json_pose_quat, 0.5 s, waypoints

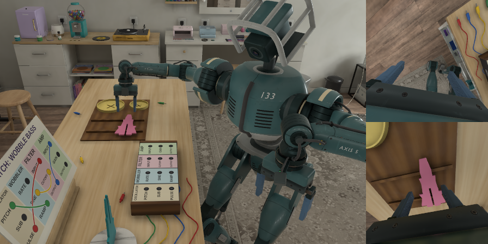R 163 -651 90, 15 13 -98, -73 69 -2, 70. L 377 268 234, 0 0 -100, 0 -100 0, 110. Base. Camera 979 487 787, -64 -59 -49, -69 73 2
{"right": {"position": [0.163, -0.651, 0.090], "rotation": [0.097, -0.395, 0.913, 0.031], "gripper": 0.070}, "left": {"position": [0.377, 0.268, 0.234], "rotation": [0.000, -1.000, 0.000, 0.000], "gripper": 0.110}, "base": [0.000, 0.000, 0.000]}

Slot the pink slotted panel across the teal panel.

{"right": {"position": [0.166, -0.642, 0.027], "rotation": [0.096, -0.391, 0.915, 0.036]}}
